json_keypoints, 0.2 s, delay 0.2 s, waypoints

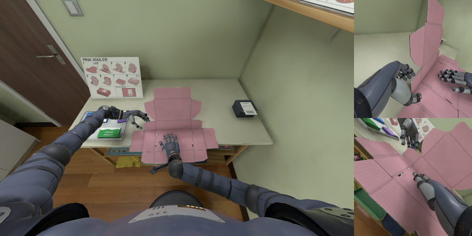R 404 43 766, 24 1 -97, 94 24 23, 26, tips 55 104 74, 27 142 98, 5 148 108, -18 145 98, -40 123 85. L 556 207 840, -42 -64 -64, -83 55 -1, 51, tips 15 -14 124, 21 -80 126, 4 -79 125, -12 -80 122, -27 -82 109. Base. Head 0 52. Camera 126 1 1449, 62 0 -79, 0 -100 0
{"right": {"points": [375.1, 42.2, 882.3, 382.0, 37.4, 760.4, 425.5, 48.5, 771.2], "thumb": [55.4, 103.6, 74.5], "index": [26.8, 142.0, 98.1], "middle": [4.6, 147.7, 108.3], "ring": [-17.7, 145.1, 97.5], "little": [-39.9, 123.3, 85.1]}, "left": {"points": [605.8, 284.3, 917.3, 526.1, 226.6, 839.9, 585.1, 187.6, 840.6], "thumb": [14.6, -13.9, 123.9], "index": [21.3, -79.7, 125.5], "middle": [4.1, -79.4, 125.1], "ring": [-12.4, -79.9, 121.7], "little": [-27.3, -82.2, 109.2]}, "base": [0.0, 0.0, 0.000], "head": [-0.001, 0.907]}

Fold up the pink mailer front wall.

{"right": {"points": [327.7, 1.7, 918.7, 330.4, -4.2, 796.4, 377.3, 6.6, 806.8], "thumb": [56.2, 103.5, 74.7], "index": [26.8, 142.4, 97.9], "middle": [4.6, 153.0, 102.5], "ring": [-17.6, 145.0, 97.6], "little": [-39.9, 123.3, 85.2]}, "left": {"points": [577.1, 307.3, 944.5, 487.1, 271.3, 853.0, 584.6, 208.5, 855.5], "thumb": [15.5, 11.8, 123.2], "index": [21.4, -105.9, 123.7], "middle": [4.1, -106.1, 125.2], "ring": [-12.4, -106.3, 121.9], "little": [-27.9, -101.6, 103.8]}, "base": [-0.2, 0.0, 0.000], "head": [-0.003, 0.907]}
